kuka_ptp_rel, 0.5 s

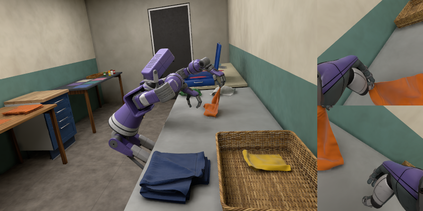R joints 151 47 -88 136 -102 95 -85, 443 -113 143, 0 1 -100, 99 -14 0, 35, tips 15 22 124, 21 72 125, 4 72 125, -13 73 121. L joints 140 49 -78 92 85 -69 15, 633 170 207, 14 0 -99, -86 50 -13, 0, tips 16 -45 122, 21 -56 125, 4 -54 124, -13 -52 122. Torso joints 256. Base. Camera 561 -1602 608, -23 93 -28, 97 20 -12

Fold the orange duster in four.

R: GRIP(34.8)
L: PTP_REL {A1 3.23, A2 -3.11, A3 1.17, A4 0.48, A5 -1.38, A6 -3.39, A7 5.62}
